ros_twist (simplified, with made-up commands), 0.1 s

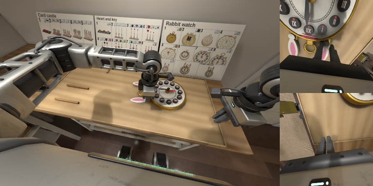R 300 -260 90, 0 0 -100, 100 8 0, 6. L 379 20 45, 0 0 -100, -100 -9 0, 21. Base. Head 10 53. Camera 113 13 440, 59 10 -80, 17 -98 0

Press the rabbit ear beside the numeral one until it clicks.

right_twist: {linear: {x: 0.000, y: 0.000, z: 0.000}, angular: {x: 0.00, y: 0.00, z: 0.00}}
right_gripper: {position: 0.008}
left_twist: {linear: {x: 0.006, y: 0.002, z: -0.011}, angular: {x: 0.00, y: 0.00, z: 0.00}}
left_gripper: {position: 0.000}
cmd_vel: {linear: {x: 0.000, y: 0.000}, angular: {z: 0.00}}
head: {pan: 0.00, tilt: 0.00}
